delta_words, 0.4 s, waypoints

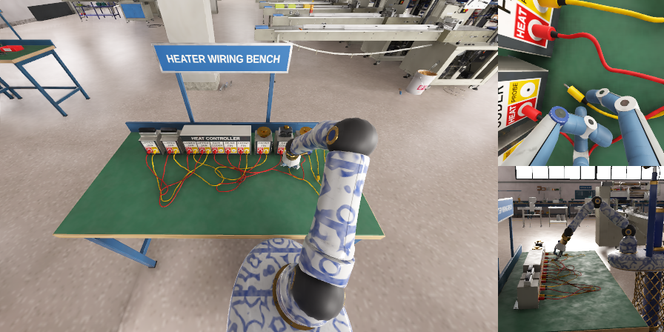R 229 690 626, 16 88 44, -24 47 -85, 26, tips 0 29 102, 15 8 146, -15 9 146. Base. Head 0 49. Camera 712, 0 75 66, 100 0 0

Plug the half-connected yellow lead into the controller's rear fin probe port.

R left 1 down 10 away 1 tipaway 0 open 2t500500499i501503501m500502502 B500500500
